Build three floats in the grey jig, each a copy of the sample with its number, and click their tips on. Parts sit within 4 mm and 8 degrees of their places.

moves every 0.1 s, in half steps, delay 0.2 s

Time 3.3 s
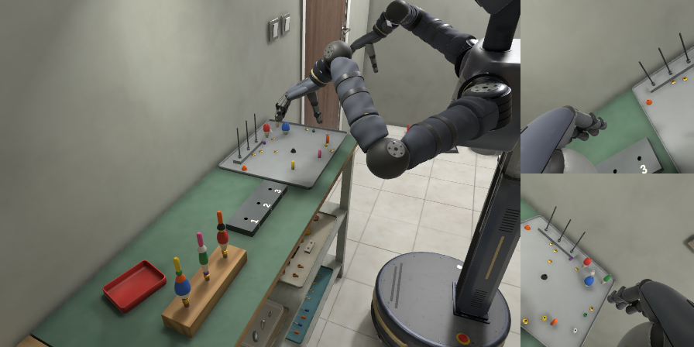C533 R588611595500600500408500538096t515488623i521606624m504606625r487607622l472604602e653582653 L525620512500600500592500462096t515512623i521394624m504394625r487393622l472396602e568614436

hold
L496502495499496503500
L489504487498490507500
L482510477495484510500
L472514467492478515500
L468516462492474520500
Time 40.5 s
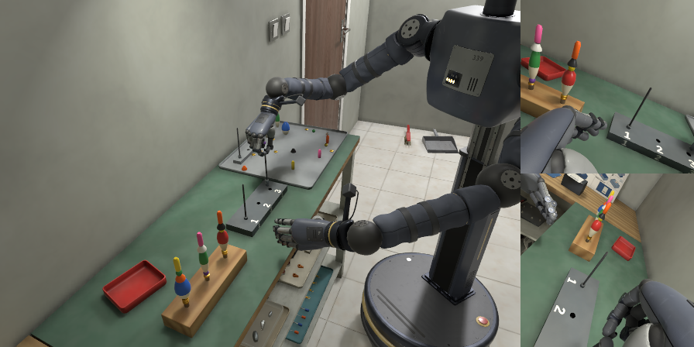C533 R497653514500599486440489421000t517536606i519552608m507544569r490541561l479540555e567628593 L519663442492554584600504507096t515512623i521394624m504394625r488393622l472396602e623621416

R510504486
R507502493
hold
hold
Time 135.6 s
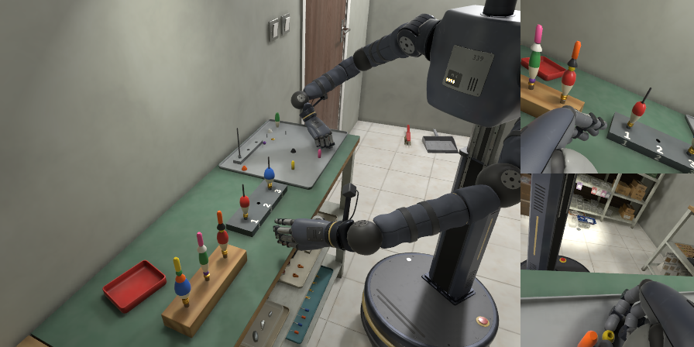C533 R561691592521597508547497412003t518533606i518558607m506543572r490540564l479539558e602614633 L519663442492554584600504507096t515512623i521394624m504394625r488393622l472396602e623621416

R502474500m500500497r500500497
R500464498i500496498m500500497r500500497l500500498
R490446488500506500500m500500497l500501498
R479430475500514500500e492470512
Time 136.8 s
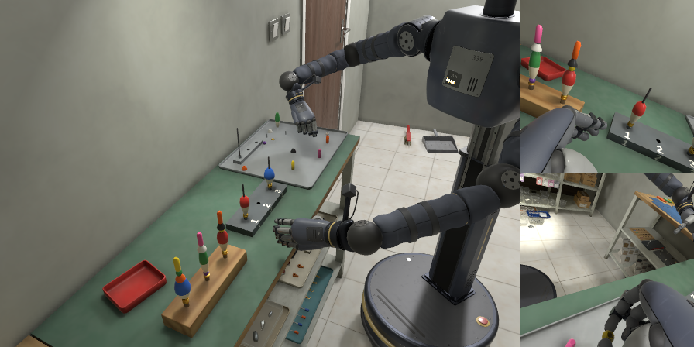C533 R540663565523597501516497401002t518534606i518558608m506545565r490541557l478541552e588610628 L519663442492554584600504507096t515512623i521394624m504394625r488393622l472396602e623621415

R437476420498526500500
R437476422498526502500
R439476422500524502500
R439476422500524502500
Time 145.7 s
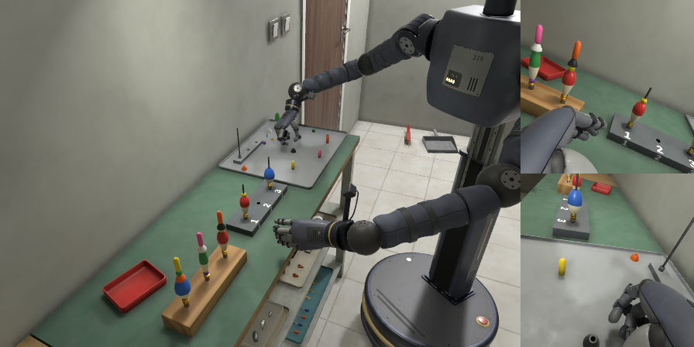C533 R524682586520593469421496439018t517524607i517570608m506543574r490540566l479539560e607619631 L519663442492554584600504507096t515512623i521394624m504394625r488393622l472396602e623621416

R508528488
R508530488
R506526491
R503518495
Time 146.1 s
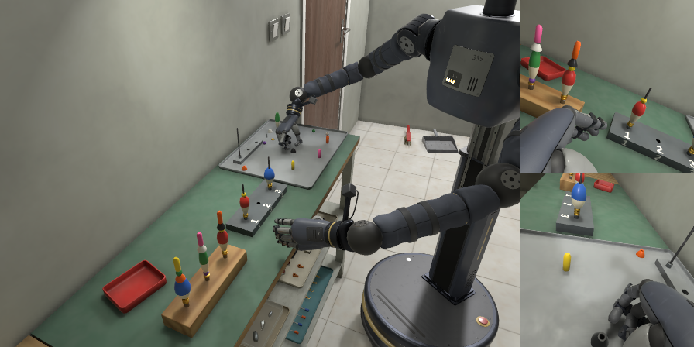C533 R526688583520593469421497439018t517524607i517570608m506543574r490540566l479539560e608622629 L519663442492554584600504507096t515512623i521394624m504394625r488393622l472396602e623621416

hold
R500504500
Rt499500500
hold
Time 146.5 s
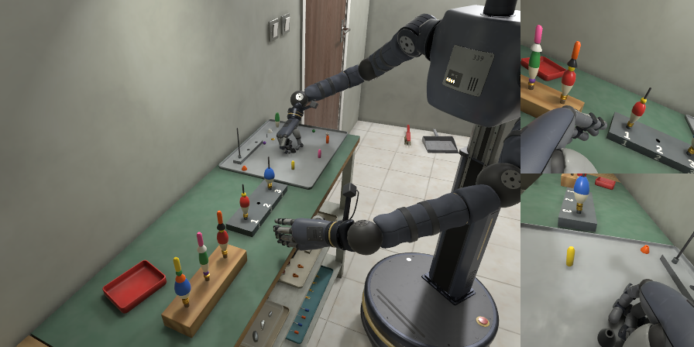C533 R526690583520593469421497439018t518524606i517570608m506543574r490540566l479539560e607623629 L519663442492554584600504507096t515512623i521394624m504394625r488393622l472396602e623621416

Rt499504501i500496500
Rt500505501i500495500
Ri501495500
Ri501495500
R500504498i500495500
Rt499503500i500495500
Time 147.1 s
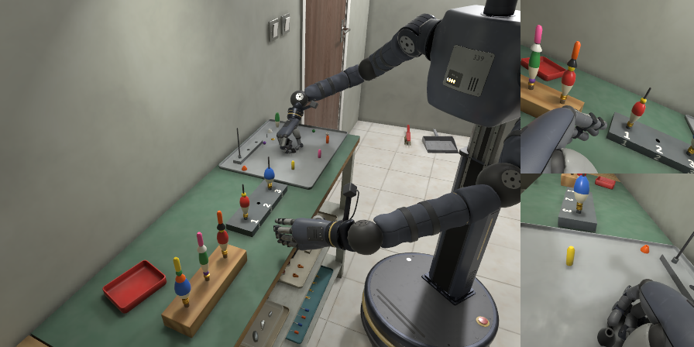C533 R526690583520593469421497439013t518526607i518565608m506543574r490540566l479539560e607623629 L519663442492554584600504507096t515512623i521394624m504394625r488393622l472396602e623621416

Rt499504500i500495500
Rt500505500i501495500
Rt499501499i500499499
Rt500504498i501496497m500500498r500500498l500500498
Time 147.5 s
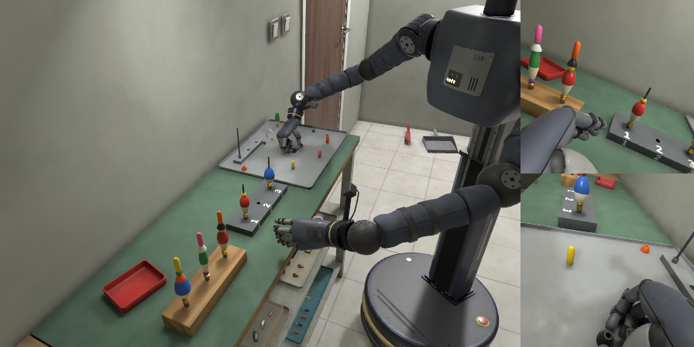C533 R526690583520593469421497439009t518528607i518560609m506543574r490540566l479539560e607623629 L519663442492554584600504507096t515512623i521394624m504394625r488393622l472396602e623621416

R500504498m500500497r500500497l501500497
R500496498m500500497r500500497
R500486498t499503498m500500497r500500497l501501497
R500474500t499502498m500500497r500500497
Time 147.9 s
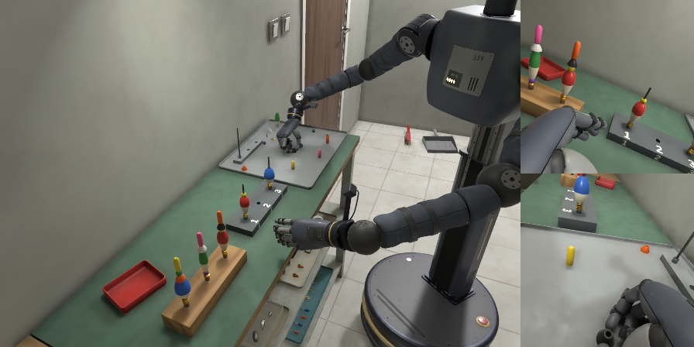C533 R526690583520593469421497439008t519529607i518561609m506544572r490540564l479539557e608623629 L519663442492554584600504507096t515512623i521394624m504394625r488393622l472396602e623621416

R500466498t499501498i501496498m500500497r500500497l500501498
R493450483r500501498
R484440466e478468514
R469446443i500496498r500501500
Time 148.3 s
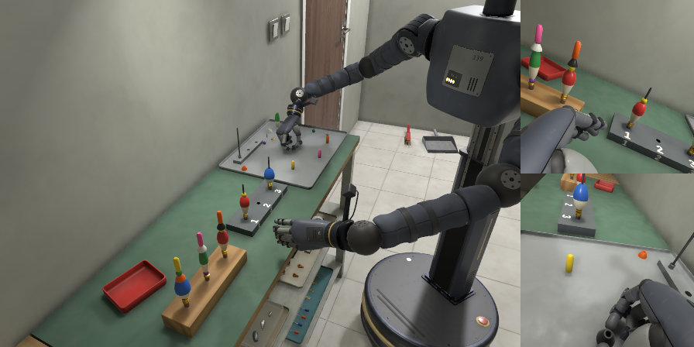C533 R526684582520593469421497439008t518529607i518561609m507544568r490540560l479540554e607619631 L519663442492554584600504507096t515512623i521394624m504394625r488393622l472396602e623621416

R460458422
R456464412
R455466410
R456468412498500500500
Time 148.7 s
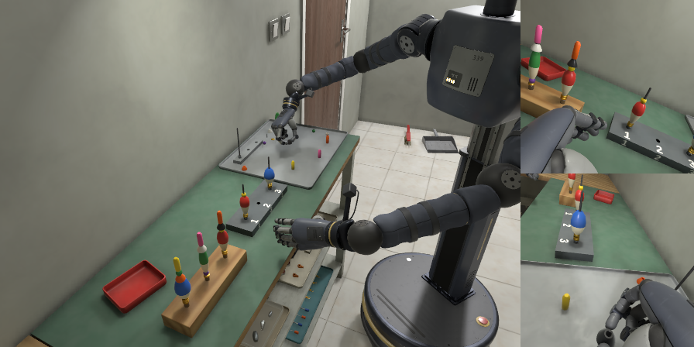C533 R519673568520593469421497439008t518529607i518561608m507544568r490541560l479540554e596615630 L519663442492554584600504507096t515512623i521394624m504394625r488393622l472396602e623621415

R456470412i501495498
R455470411t500502499r500500499
R455470411i501495497m500501499l500501499
R455470411t500503498m500501498r500501498
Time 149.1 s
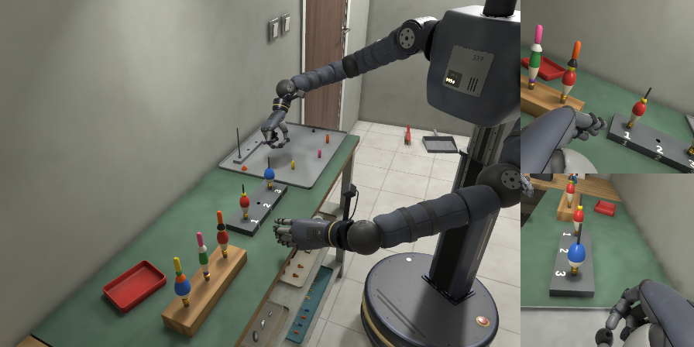C533 R509666548521593468421497439008t518529607i518561608m507544568r490541560l479540554e583620619 L519663442492554584600504507096t515512623i521394624m504394625r488393622l472396602e623621415

R455470411l500501499
R456470412m500500498l500500499
R456470412t499502498
R456470412
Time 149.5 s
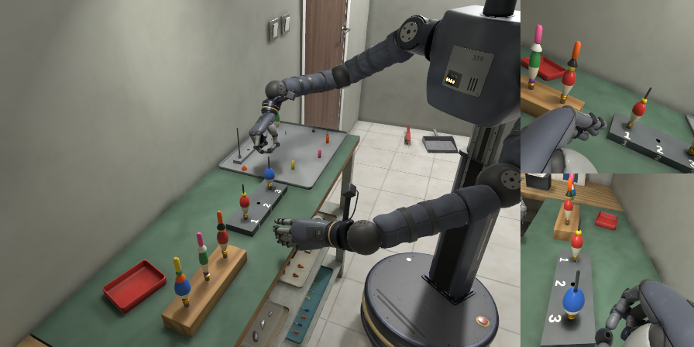C533 R498660528521592468421497439008t518529607i518561608m507545566r490542558l478541553e570624603 L519663442492554584600504507096t515512623i521394624m504394625r488393622l472396602e623621415

R455472411
R455472411
R456470412
R456470412
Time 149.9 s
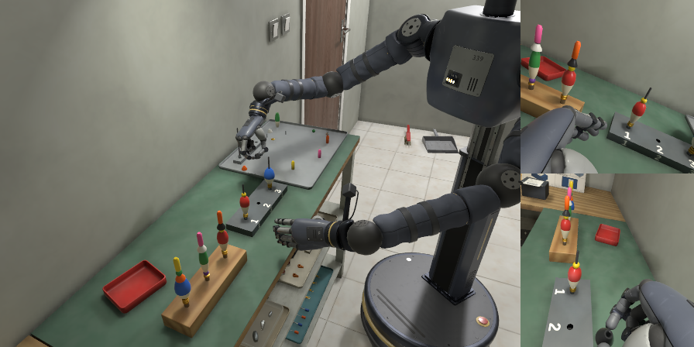C533 R488653508521592468421497439008t518529607i518561608m507544565r490542558l478541552e559623583 L519663442492554584600504507096t515512623i521394624m504394625r488393622l472396602e623621415

R460472412
R470484414
R482496422
R498510443
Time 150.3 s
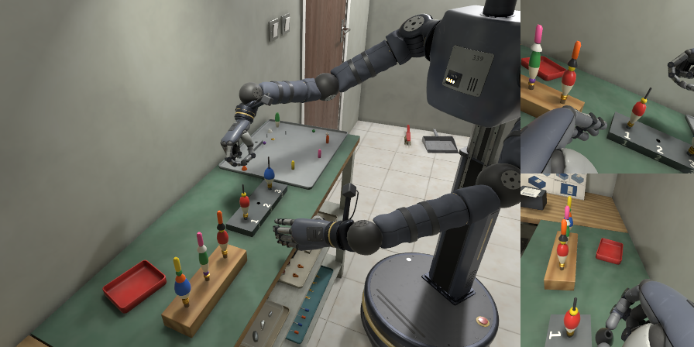C533 R479647489521592468421497438008t518529607i518561608m507544565r490542558l478541552e551615562 L519663442492554584600504507096t515512623i521394624m504394625r488393622l472396602e623621415

R508518464
R507512484i501495498
R504504497t500500499i501496498m500500501
Rm500500502r500499501l501500501
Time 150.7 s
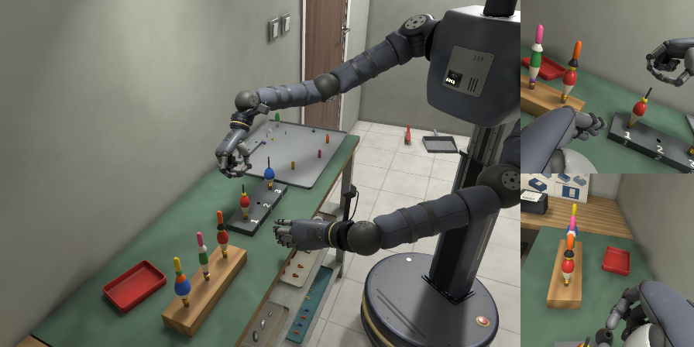C533 R479649477521593469421497439008t518529607i518561608m507544565r490542558l478541552e551614555 L519663442492554584600504507096t515512623i521394624m504394625r488393622l472396602e623621415

R500500500r500499502l501499502
Rm500500502
R503502495
R504504491
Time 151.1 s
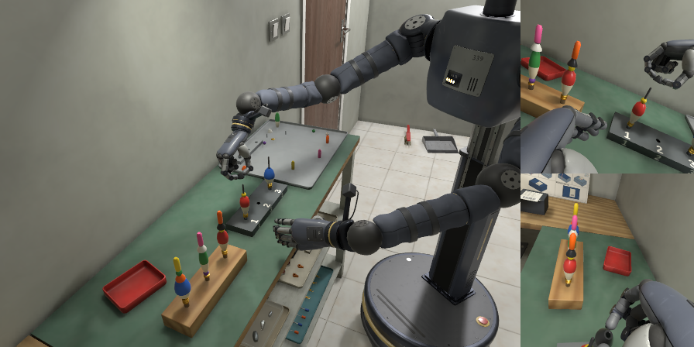C533 R479650477520593468421496439009t518528607i518560608m507544566r490541560l479540554e551615555 L519663442492554584600504507096t515512623i521394624m504394625r488393622l472396602e623621415

R506506489
R506508489
R505510493
R504510497
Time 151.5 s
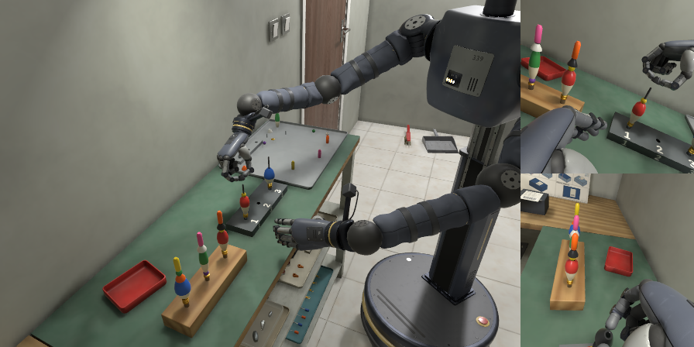C533 R480651475520593468421496439009t518528607i518560608m507544567r490541560l479540554e552615554 L519663442492554584600504507096t515512623i521394624m504394625r488393622l472396602e623621415

R502510500
R500512500
R500514500
R500514500
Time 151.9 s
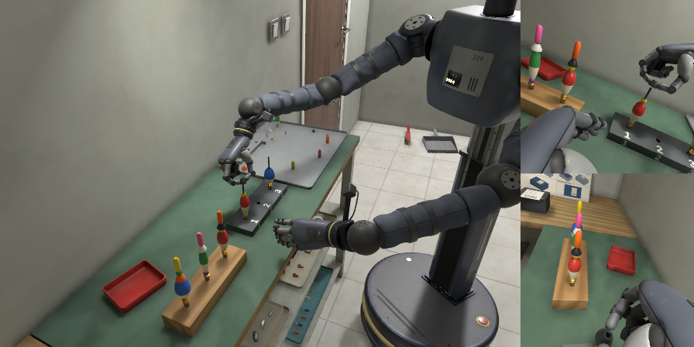C533 R480653475520593468421496439009t518528607i518560608m507544567r490541560l479540554e552616553 L519663442492554584600504507096t515512623i521394624m504394625r488393622l472396602e623621415

R500520500
R500526500
R500526500
R500520500
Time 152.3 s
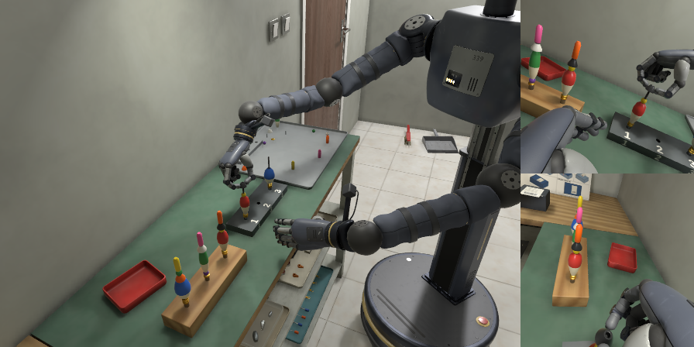C533 R480657475521593468421497439009t518528607i518560608m507544567r490541560l479540554e553617552 L519663442492554584600504507096t515512623i521394624m504394625r488393622l472396602e623621415

R502512500
hold
hold
hold
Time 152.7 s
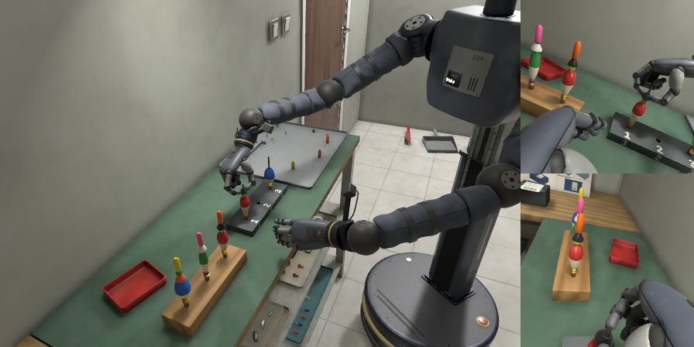C533 R480661474520593468421496439009t518528607i518560608m507544567r490541560l479540554e554618552 L519663442492554584600504507096t515512623i521394624m504394625r488393622l472396602e623621415

Ri500498499
Rt499500500i500499500
Rt500498500i500502500
Rt500496501i500503500
Rt500494500i499508500m500500501r500500501l500500501
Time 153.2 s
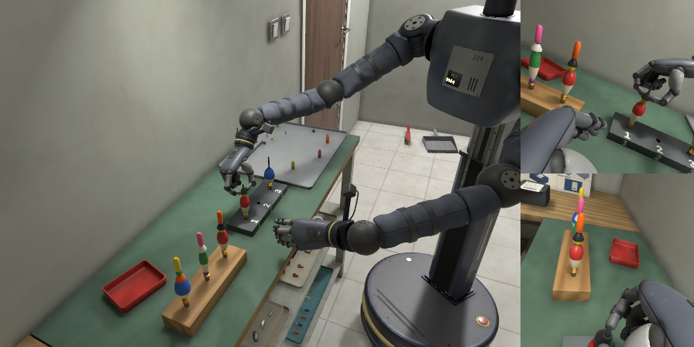C533 R480661474520593468421496439009t518528607i518560608m507544567r490541560l479540554e554618552 L519663442492554584600504507096t515512623i521394624m504394625r488393622l472396602e623621415

Rt499497500i499508500m500499504r500500502l500500502
Ri499505500m500499505l500500503
Rt500501500m500500504r500500502l500500502
R499490504m500500503r500500502l500500502
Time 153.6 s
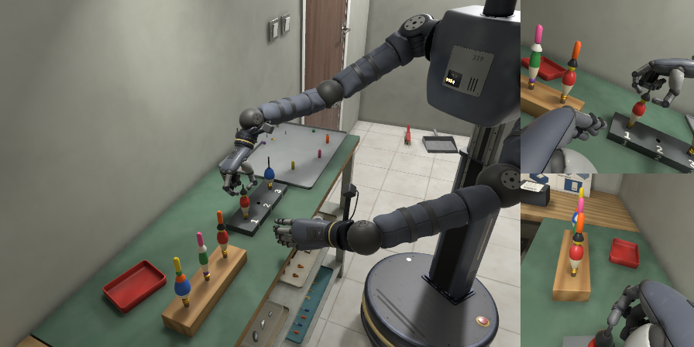C533 R480661474520593468421496439018t517523607i517569608m507544570r490541562l479540556e554618552 L519663442492554584600504507096t515512623i521394624m504394625r488393622l472396602e623621415

R494472509
R492462524502502502500r500500502l500500501
R492460544502504502500
R492468567503506504500l500499501
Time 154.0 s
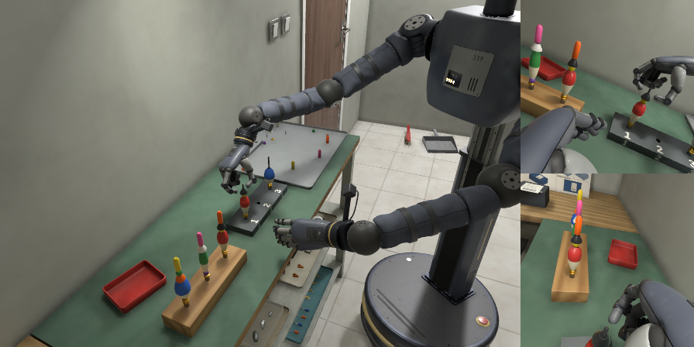C533 R479657476520593468421496439017t517524607i517569608m506543574r490541564l478540558e553617554 L519663442492554584600504507096t515512623i521394624m504394625r488393622l472396602e623621415

R493480587505508505500r500499501
R497488598507510505500e505506584
R496490600507510505500
R495490598507510505500
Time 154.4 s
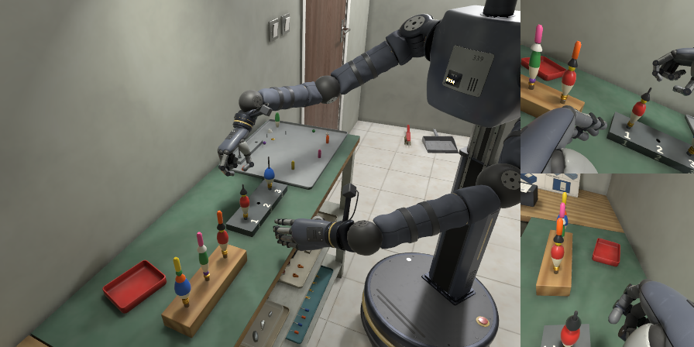C533 R478651492515594471418496443017t517524607i517569608m506543574r490541565l478539559e554619570 L519663442492554584600504507096t515512623i521394624m504394625r488393622l472396602e623621416

R497490596507510505500
R497490598507512505500
R495490598507512505500
R495490598507510505500
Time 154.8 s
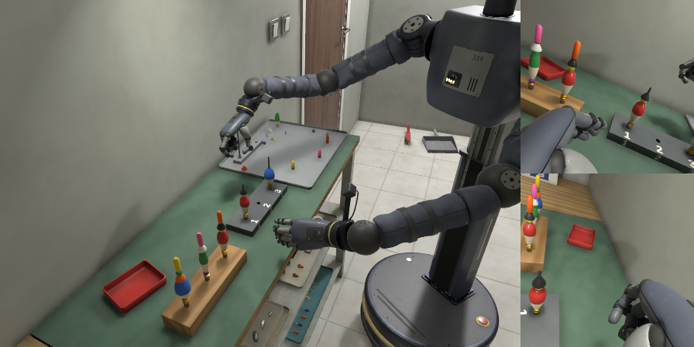C533 R476649514509596475413495450017t517524607i517569608m506543574r490540566l478539559e558619587 L519663442492554584600504507096t515512623i521394624m504394625r488393622l472396602e623621415

R495490598507510507500
R495490598507510507500
R495490598507510505500
R497490598507510505500
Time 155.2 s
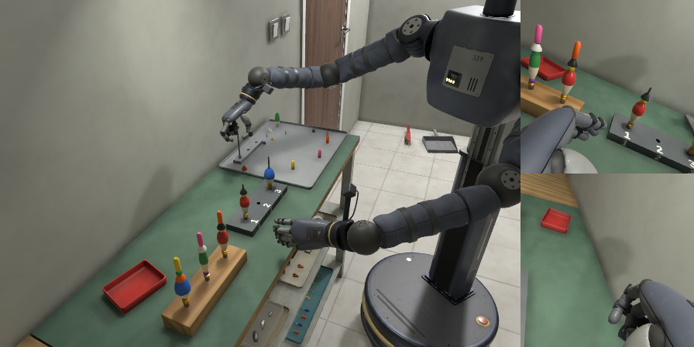C533 R475647537502598480410493458017t517524607i517569608m506543574r490540566l478539559e563616601 L519663442492554584600504507096t515512623i521394624m504394625r488393622l472396602e623621415

R497490598507512505500
R495496594507512505500
R494508591507510505500
R495520572505508505500
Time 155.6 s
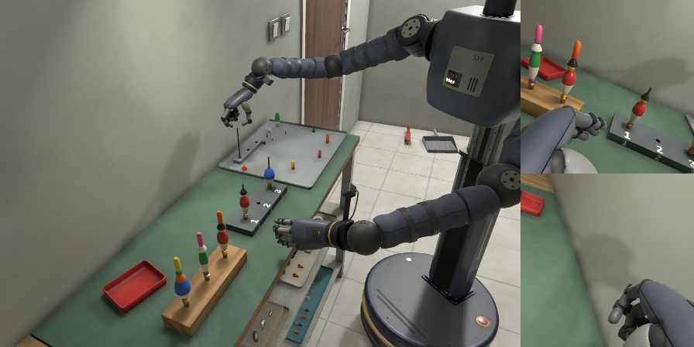C533 R474645559496599485407491465017t517524607i517569608m506543574r490540566l478539559e569611613 L519663442492554584600504507096t515512623i521394624m504394625r488393622l472396602e623621415

R495530538503504504500
R496528513502502502500
R498514502
hold
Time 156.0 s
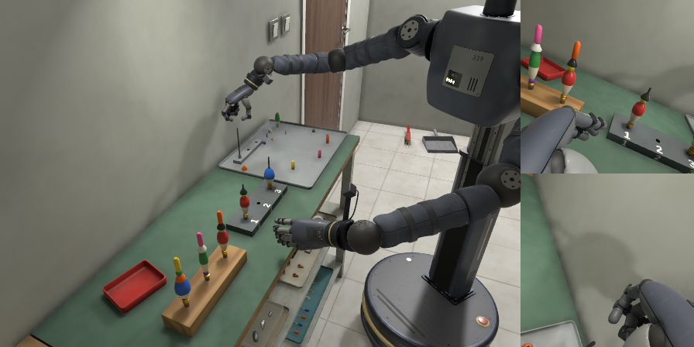C533 R473650572492599488405489469017t517524607i517569608m506543574r490540566l478539559e572611617 L519663442492554584600504507096t515512623i521394624m504394625r488393622l472396602e623621415

R502500500
R502500500
hold
R500502498t500505500i501496500
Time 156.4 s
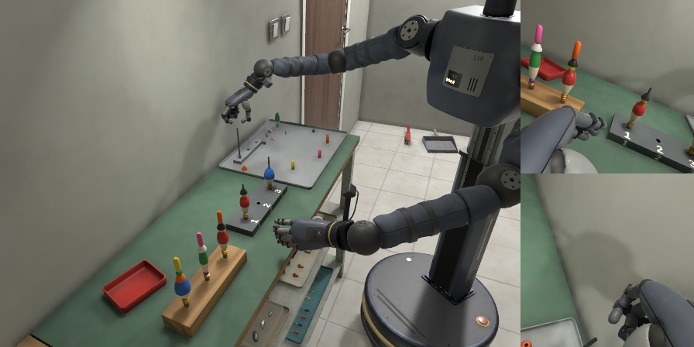C533 R473651572492599489405489470017t517524607i517569608m506543574r490540566l478539559e572611617 L519663442492554584600504507096t515512623i521394624m504394625r488393622l472396602e623621415

R499512496i501495500
R499524496i500495500
R499532496t500502500
R499534496i500499500
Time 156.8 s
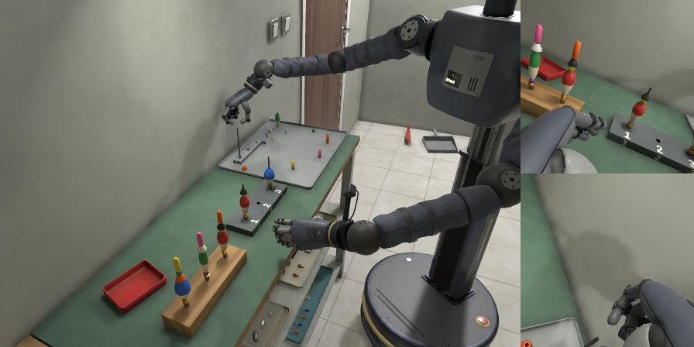C533 R472653572492599489405489470011t517528607i518565608m506543574r490540566l478539559e572612616 L519663442492554584600504507096t515512623i521394624m504394625r488393622l472396602e623621415

R499526496t500499499i501498499l501500500
R500516498t500501498i501496498m500500497r500500498l501501498
R500508498t500501500i499500500m499500500r499500500l501500500
Ri499502501m500500501l500500501
